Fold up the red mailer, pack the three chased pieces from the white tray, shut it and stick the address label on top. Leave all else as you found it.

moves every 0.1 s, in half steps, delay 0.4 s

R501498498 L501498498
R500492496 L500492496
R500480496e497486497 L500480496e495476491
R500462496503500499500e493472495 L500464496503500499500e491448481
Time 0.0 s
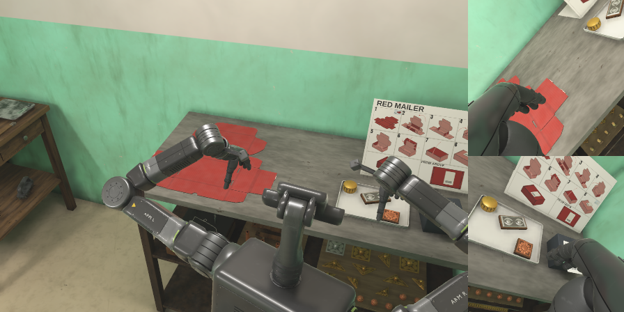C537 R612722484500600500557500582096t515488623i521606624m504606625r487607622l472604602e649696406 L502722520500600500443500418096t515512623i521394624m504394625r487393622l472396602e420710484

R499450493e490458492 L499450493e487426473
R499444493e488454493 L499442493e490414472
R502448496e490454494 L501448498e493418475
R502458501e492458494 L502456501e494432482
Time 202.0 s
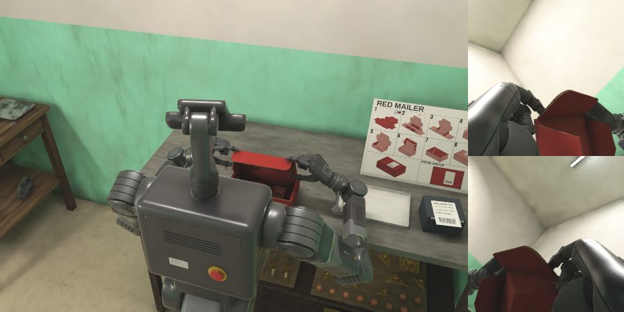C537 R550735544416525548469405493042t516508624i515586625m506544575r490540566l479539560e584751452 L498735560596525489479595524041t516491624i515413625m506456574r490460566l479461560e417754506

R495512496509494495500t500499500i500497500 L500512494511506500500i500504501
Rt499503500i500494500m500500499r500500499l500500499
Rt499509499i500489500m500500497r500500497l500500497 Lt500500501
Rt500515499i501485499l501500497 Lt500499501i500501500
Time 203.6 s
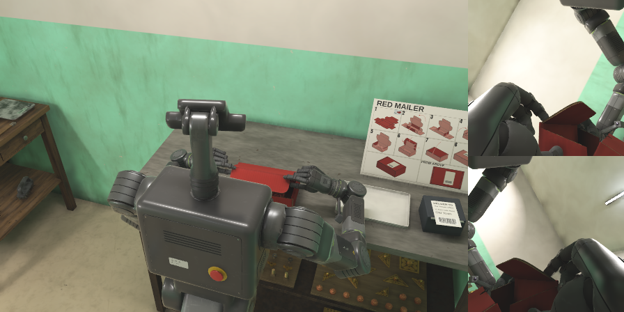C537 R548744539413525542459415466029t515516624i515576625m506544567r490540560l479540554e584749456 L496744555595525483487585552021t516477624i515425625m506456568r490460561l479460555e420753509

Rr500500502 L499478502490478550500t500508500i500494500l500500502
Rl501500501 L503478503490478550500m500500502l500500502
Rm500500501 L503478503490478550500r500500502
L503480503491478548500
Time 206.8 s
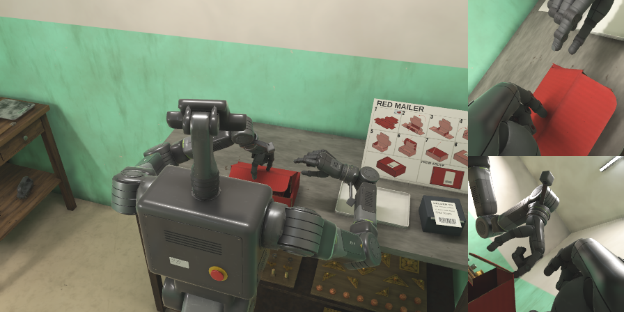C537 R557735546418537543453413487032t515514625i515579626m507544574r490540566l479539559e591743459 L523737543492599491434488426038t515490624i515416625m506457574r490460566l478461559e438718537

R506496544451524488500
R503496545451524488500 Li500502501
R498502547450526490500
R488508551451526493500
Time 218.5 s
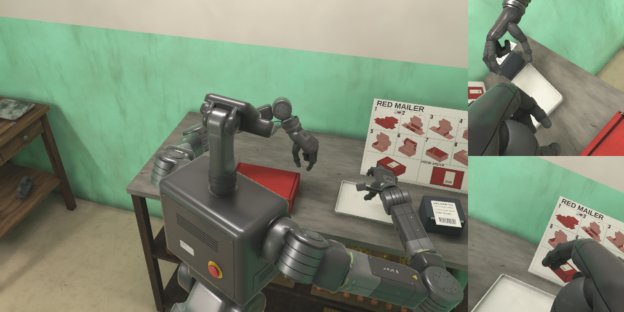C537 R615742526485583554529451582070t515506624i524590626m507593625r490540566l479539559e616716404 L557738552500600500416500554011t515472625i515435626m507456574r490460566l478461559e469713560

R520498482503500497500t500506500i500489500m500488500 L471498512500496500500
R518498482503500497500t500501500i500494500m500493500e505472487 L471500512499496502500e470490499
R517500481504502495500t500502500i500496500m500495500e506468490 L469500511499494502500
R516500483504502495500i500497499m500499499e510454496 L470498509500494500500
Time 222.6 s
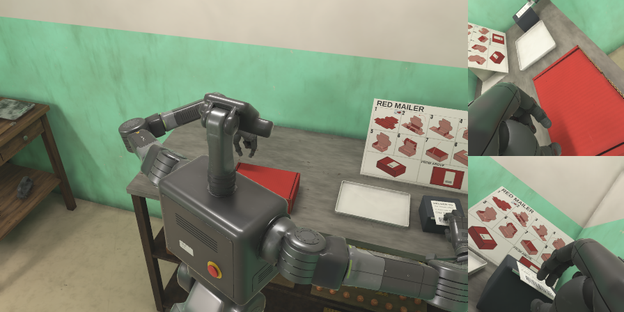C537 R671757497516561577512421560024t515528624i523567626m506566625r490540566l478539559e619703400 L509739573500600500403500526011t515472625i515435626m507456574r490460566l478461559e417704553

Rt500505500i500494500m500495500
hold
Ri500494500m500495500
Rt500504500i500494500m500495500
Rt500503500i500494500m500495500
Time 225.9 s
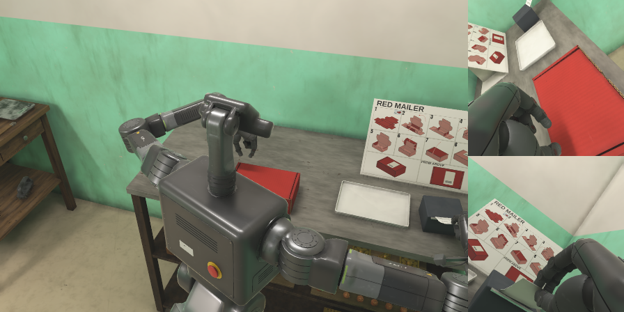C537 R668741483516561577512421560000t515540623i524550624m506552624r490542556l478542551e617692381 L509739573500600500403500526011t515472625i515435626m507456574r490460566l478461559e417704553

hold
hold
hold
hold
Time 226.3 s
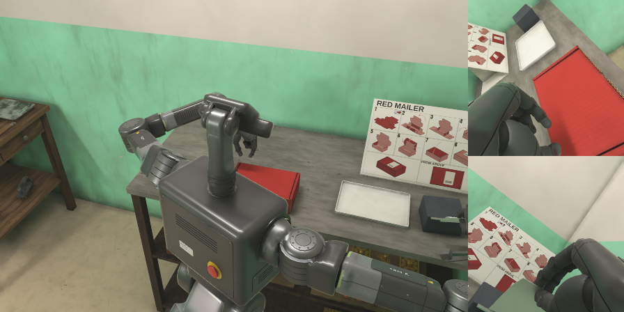C537 R667730478516561577512421560000t515540623i524550624m506552624r490542556l478542551e614689374 L509739573500600500403500526011t515472625i515435626m507456574r490460566l478461559e417704553

hold
R499498502
hold
hold
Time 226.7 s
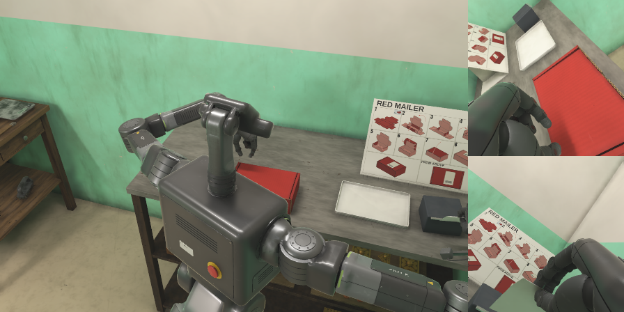C537 R667730478515561577512421560000t515540623i524550624m506552624r490542556l478542551e614689373 L509739573500600500403500526011t515472625i515435626m507456574r490460566l478461559e417704553

hold
R459498520
R421496539t500510496r499501499
R406496545500502500500
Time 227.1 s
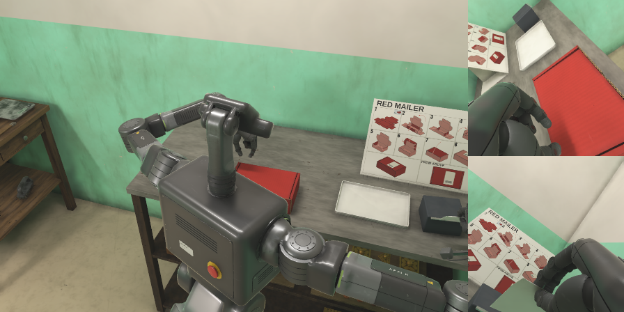C537 R668730479515561577512421560000t515540623i524550624m506552624r490542556l478542551e614689374 L509739573500600500403500526011t515472625i515435626m507456574r490460566l478461559e417704553

R405498547
R405498547500502500500e500508500
R407498546e504508510
R409498547500502500500e509510521
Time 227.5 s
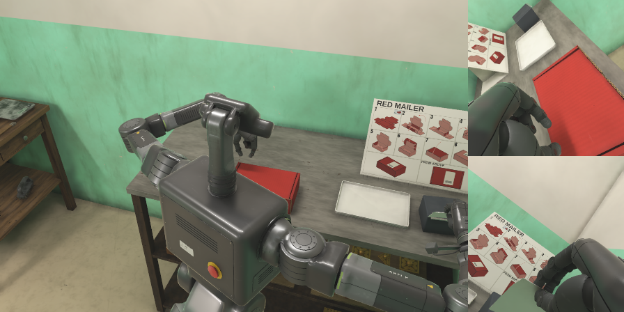C537 R657729484516561577512421560000t515540623i524550624m506552624r490542556l478542551e613689372 L509739573500600500403500526011t515472625i515435626m507456574r490460566l478461559e417704553

R409498547
R407498548501502498500
R409498547
R410500545500502500500
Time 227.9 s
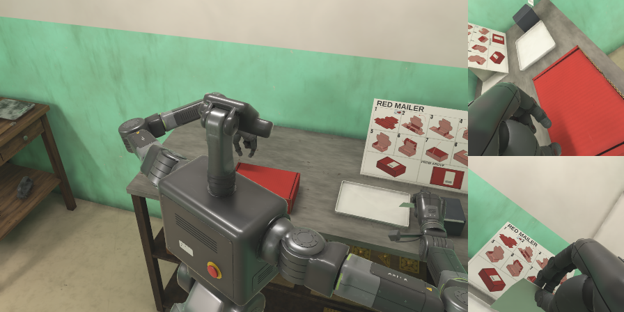C537 R637729495517561577513421560000t515540623i524550624m506552624r490543556l478542551e613691372 L509739573500600500403500526011t515472625i515435626m507456574r490460566l478461559e417704553

R410500545
R409500547500502500500e520500582
R409498547
R407498546498502499500
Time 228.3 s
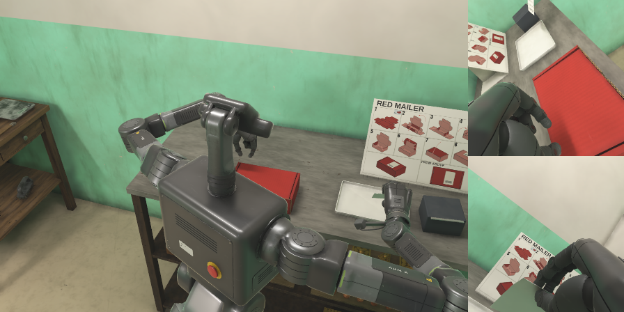C537 R617729505518561577514421559000t515540623i524550624m506552624r490543556l478542551e616693379 L509739573500600500403500526011t515472625i515435626m507456574r490460566l478461559e417704553

R408498544498504499500
R410498545
R409498547502502501500e488520614
R410498545e479518615
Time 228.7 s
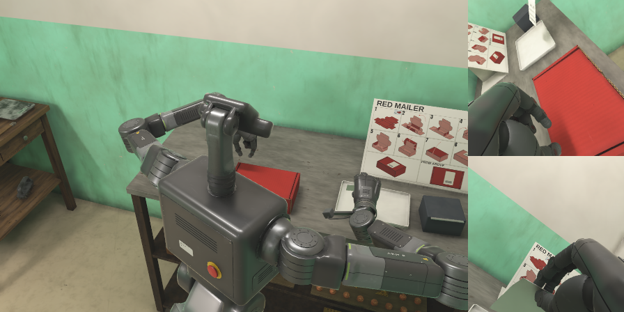C537 R597729516519561577514421559000t515540623i524550624m506552624r490543556l478542551e620694396 L509739573500600500403500526011t515472625i515435626m507456574r490460566l478461559e417704553

R408498544500502500500
R408498544
R411498543500502500500
R411496543
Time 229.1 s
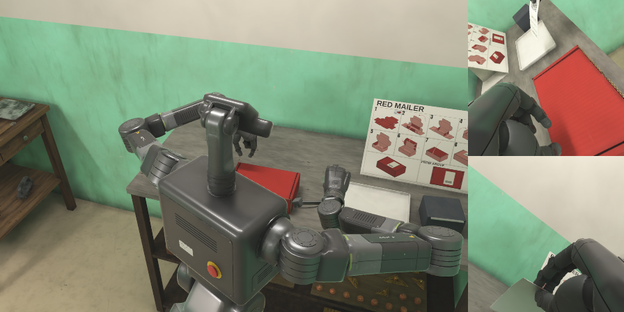C537 R577729526520561576516421559000t515540623i524550624m506552624r490543556l478542551e620697419 L509739573500600500403500526011t515472625i515435626m507456574r490460566l478461559e417704553

R409496543502502501500
R406498544e427548582
R408498544501502498500e419574564
R411496543e411588548
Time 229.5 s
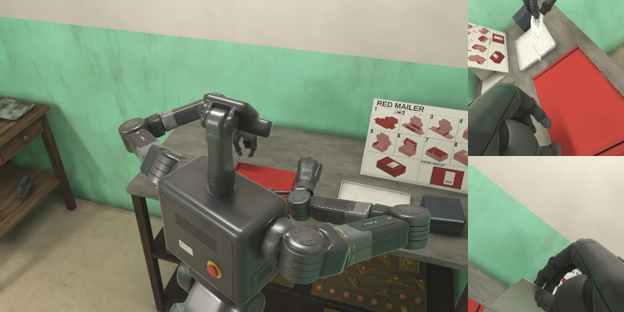C537 R560729536521562576516421559000t515540623i524550624m506552624r490543556l478542551e612703443 L509739573500600500403500526011t515472625i515435626m507456574r490460566l478461559e417704553

R417496539502502501500e409580536
R450496523e440548521
Re478518506
R502498496
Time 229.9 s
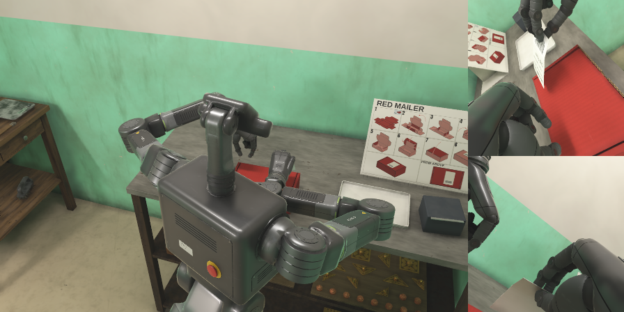C537 R537729547523561575517421559000t515540623i524550624m506552624r490543556l478542551e597714461 L509739573500600500403500526011t515472625i515435626m507456574r490460566l478461559e417704553

hold
hold
hold
hold
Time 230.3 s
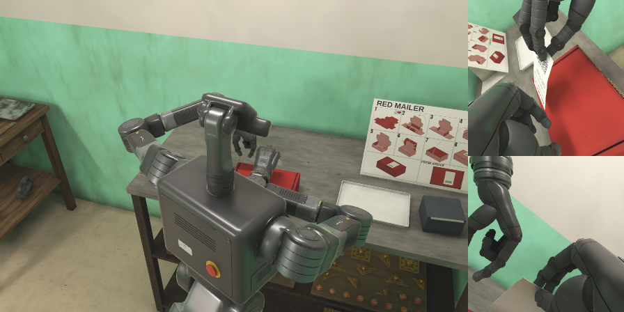C537 R528729552524561575518421559000t515540623i524550624m506552624r490543556l478542551e584725466 L509739573500600500403500526011t515472625i515435626m507456574r490460566l478461559e417704553

R502498496
hold
Rt500511496i499496499m499496499
hold
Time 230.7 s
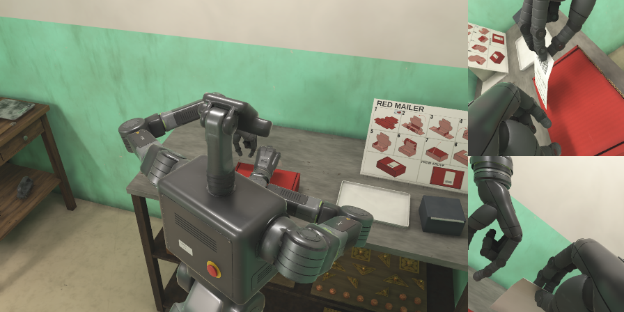C537 R528729552523561576518421558000t515540623i524550624m506552624r490543556l478542551e584725466 L509739573500600500403500526011t515472625i515435626m507456574r490460566l478461559e417704553

hold
R500516500e490520494
R500532504i498494498m500495498e485540485
R500538504e485536485
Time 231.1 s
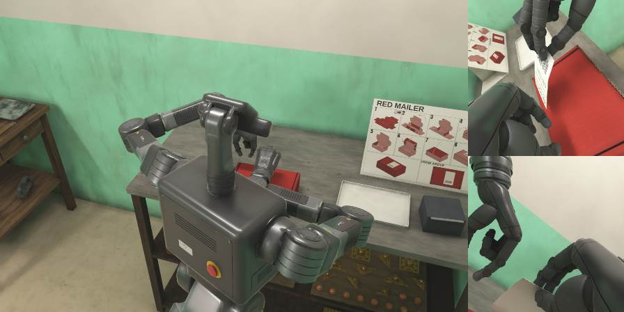C537 R528729552523561576518421558000t515540623i524551625m506552624r490543556l478542551e585725465 L509739573500600500403500526011t515472625i515435626m507456574r490460566l478461559e417704553

R501536503500500500500
R497534490
R494532478 L508500497
R494528474 L538508487
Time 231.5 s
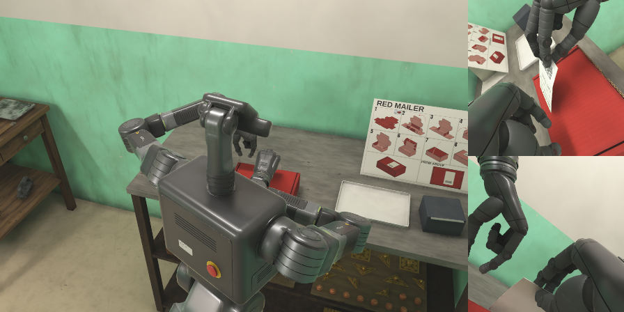C537 R528734553523561576518421558000t515540623i524550625m506552625r490543556l478542551e583729464 L509739573500600500403500526011t515472625i515435626m507456574r490460566l478461559e417704553

R494530472 L570516477
R497530477 L588522471
R497532481 L587526473
R498536484 L569542479500500500500
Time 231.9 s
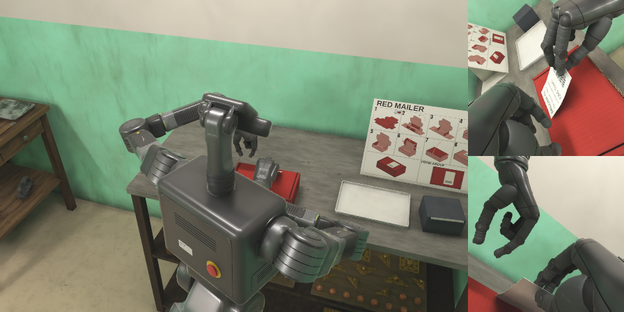C537 R527741550523561576518421559000t515540623i523550625m506551625r490543556l478542551e582734461 L510740573500600500403500526011t515472625i515435626m507456574r490460566l478461559e417704553

R495536485 L550556484
R497520492e496504500 L526544489
L507524494
L499514497
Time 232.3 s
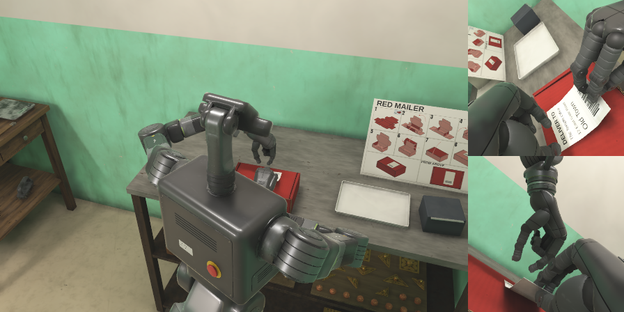C537 R526749546523561576518421558000t515540623i523550625m506551625r490543556l478542551e581738458 L528746567500600500404500526011t515472625i515435626m507456574r490460566l478461559e431712557

L499512497
L501508498
hold
Li499498500
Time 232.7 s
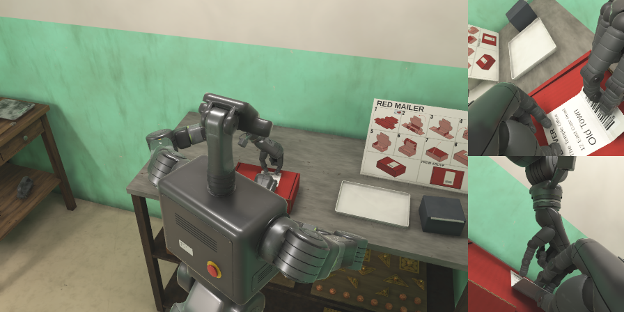C537 R526753545523561576518421558000t514540623i523550625m506551625r490543556l478542551e581739456 L533754566500600500404500526011t515472625i515435626m507456574r490460566l478461559e437717557

hold
Rt501509497i499496498m500497498
Rt500503499i500499499m500499499
Rt500499500i500501500m500501500
Rt500499500i500501500m500501500
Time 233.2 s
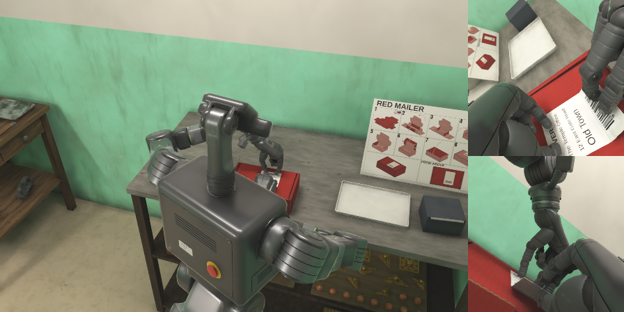C537 R526753545523561576518421559000t514540623i523550625m506551625r490543556l478542551e581739456 L533755566500600500403500526011t515472624i515436625m507456574r490460566l478461559e437717557

Rt500498500i500502500m500502500 Li499498501
Rt501498500i500503500m500503500
Rt501494500i500508500m500508500r500499501l500499501
Rt501492500i500509500m500508500r500499502l500500503 Li499497500
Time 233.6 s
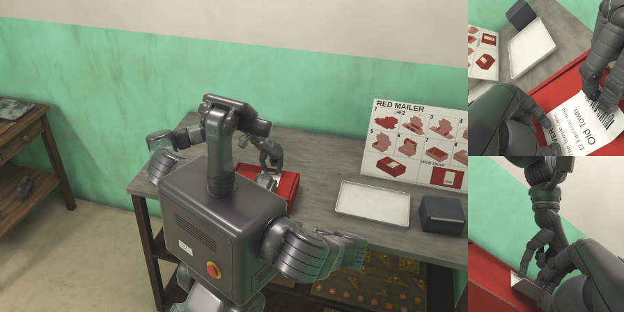C537 R526753545523561576518421559000t514538623i524551625m506552624r490543556l478542551e581739456 L533755566500600500403500526011t515472624i515435625m507456574r490460566l478461559e437717557

Rt502492501m500506501r500500505l500499504 Lt500499500
Rt502494501r500499504l501498506 Li499496500
Rt502496501r500499507
Rl501499502
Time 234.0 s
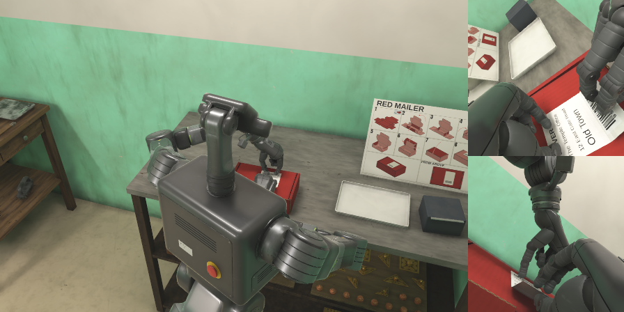C537 R526753545523561576518421559008t514534624i524556625m506557624r490542556l478542551e581739456 L533755566500600500404500526011t515472625i515436625m507456574r490460566l478461559e437717557

R499500497t502498500r500499504l500500502
R496500488t502499500r500500502
R495498476 L500506496
R493498469r500500501l501500501 L495506485e489494500
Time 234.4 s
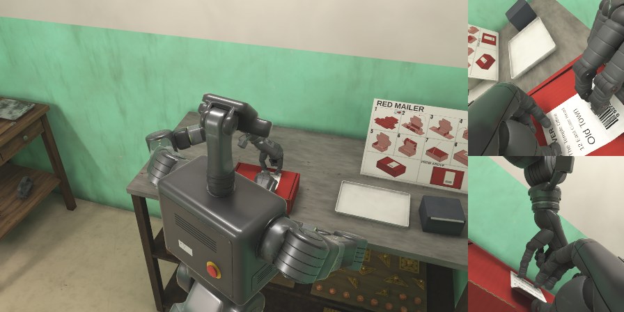C537 R526752545523561576518421558019t514527624i524562625m506561625r490541563l478539557e581739456 L533755566500600500403500526011t515472624i515434625m507456574r490460566l478461559e437717557

R491496468499496502500t501499500 L492506473i500499501
R502488468494480508500 L488506467
R517478470489462515500t500499500 L488506465t498501500
R533472472488454519500t499500500 L488506465499502502500t498501500
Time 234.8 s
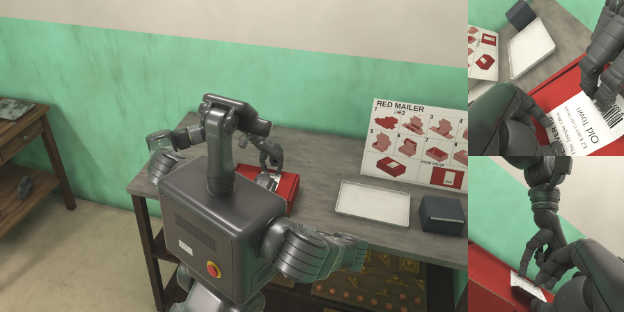C537 R525753543523561576518421559018t516528624i524562625m506561625r490540566l478540559e581740456 L533755565500600500404500526011t517471624i515434625m507456574r490460566l478461559e437717557

R540470477487454516500t498501500e602416447 L488508465
R545468484485462511500t497502500 L490508472i500501500
R548468489486474507500 L489506478i500502500
R548468494488478504500t497505499e555412471 L490508483i500503500
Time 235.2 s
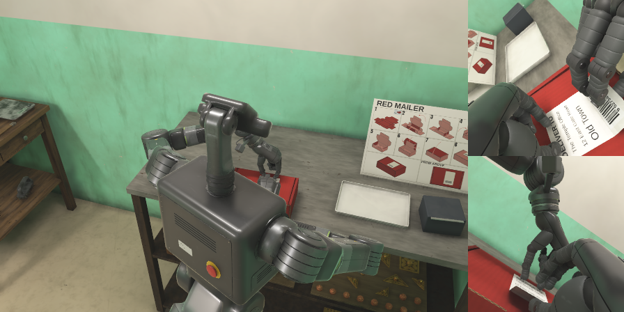C537 R526750536504566575512425565020t518527624i524562625m506561625r490540566l479540559e590737450 L531755559501600500404501526011t515471624i515433626m507456574r490460566l478461559e433716556

R550466495487478501500t497507499e551362491 L490508483t500501500i500504499
R562464497485480500500t497509498e543326496 L489510480t501500500i501507499
R571460501485482500500t496511498e525338487 L488512478i501509498
R563464500485484500500t496511497e514382476 L485514472i502509498
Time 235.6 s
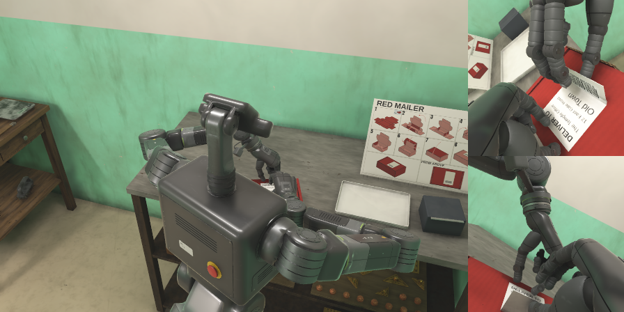C537 R534745533481573566500433574023t517523625i524562625m506561625r490540566l479540559e607720440 L530754553501600500404501527013t514471624i514430626m507456574r490460566l478461559e431716556

R539476499t496511497 L485514468i501509498
Rt501501500 L490506472i501505499
L493502480i500501500
Li500499501
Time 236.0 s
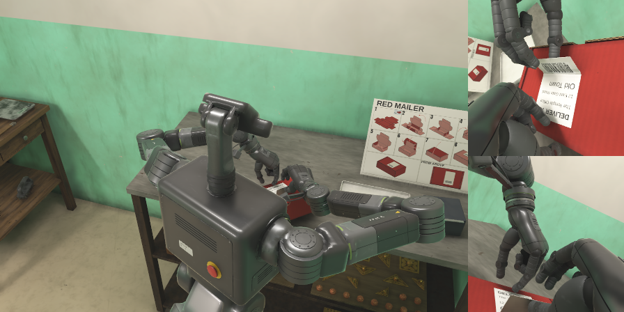C537 R546739533472579555489441580018t515528625i524562625m506561625r490540566l479540559e616690438 L528754549502600500404502527012t515472624i515434626m507456574r490460566l478461559e429715555

Li500498501
Li500497501
R500500494502496496500t500495500i500505500m500506500 Li499496501
R500500485509484489500t500489500i500511500m500511500e506500485 L500502496i499495501
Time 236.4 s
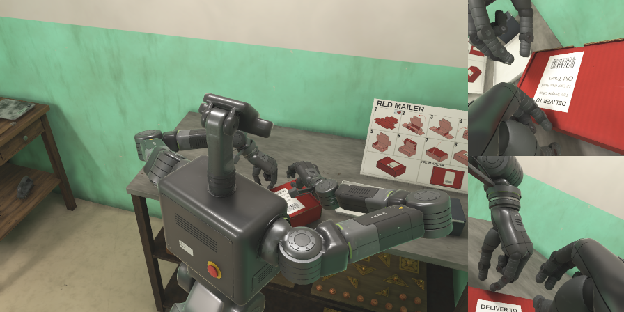C537 R549737532470580552487443581014t514532624i524562625m506561625r490540566l479540559e617683435 L526755545501600500404501527008t515472624i516440624m507456574r490460566l478461559e427715554

R499502476515476485500t500484500i500516500m500516500e507510479 Li499494501
R498502473516474483500t500482500i500518500m500517500e508514475 Li499493501
R499502471515472480500t501482500i500518500m500518500e508524471 Li499493502
R499502471515472480500t501482500i500518500m500518500e512536461 Li499492502
R500504474516474483500t500484500i500514500m500516500e511552457 Li499491502
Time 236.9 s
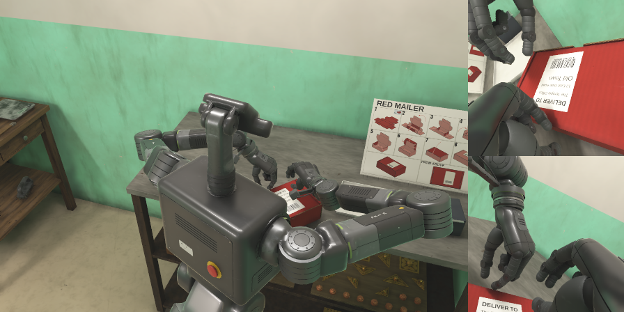C537 R549738531471580552480442579024t514528624i524566625m506567625r490540566l479540559e617683434 L526755545500600500404500527009t515471624i516439624m507456574r490460566l478461559e427715554

R500504474516472483500i500509500
R500502474517472481500 Li499490502
R500504474516474483500
R500504474516474483500 Li499491501
